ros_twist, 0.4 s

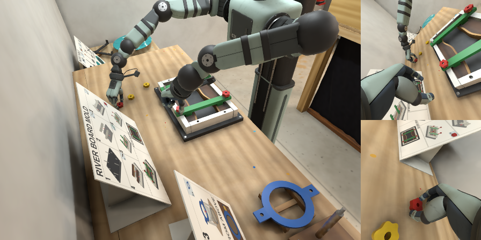R 673 -122 15, 1 1 -100, 70 72 2, 14, tips 13 20 104, 13 57 105, 5 37 57, -8 34 51. L 499 198 171, 0 -1 -100, -35 94 -1, 24, tips 13 -14 105, 12 -65 106, 5 -37 62, -8 -34 55. Base. Camera 670 763 681, -22 -69 -69, -92 37 -7

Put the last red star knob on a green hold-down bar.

right_twist: {linear: {x: -0.005, y: 0.001, z: 0.063}, angular: {x: 0.00, y: 0.00, z: 0.02}}
right_gripper: {position: 0.000}
right_thumb: {thumb_x: 0.000, thumb_y: 0.000, thumb_z: 0.000}
right_index: {index_x: 0.000, index_y: 0.000, index_z: 0.000}
right_middle: {middle_x: 0.000, middle_y: 0.000, middle_z: -0.004}
right_ring: {ring_x: 0.000, ring_y: 0.000, ring_z: -0.005}
left_twist: {linear: {x: 0.000, y: 0.000, z: 0.000}, angular: {x: 0.00, y: 0.00, z: 0.00}}
left_gripper: {position: 0.024}
left_thumb: {thumb_x: 0.000, thumb_y: 0.000, thumb_z: 0.000}
left_index: {index_x: 0.000, index_y: 0.000, index_z: 0.000}
left_middle: {middle_x: 0.000, middle_y: 0.000, middle_z: 0.000}
left_ring: {ring_x: 0.000, ring_y: 0.000, ring_z: 0.000}
cmd_vel: {linear: {x: 0.000, y: 0.000}, angular: {z: 0.000}}
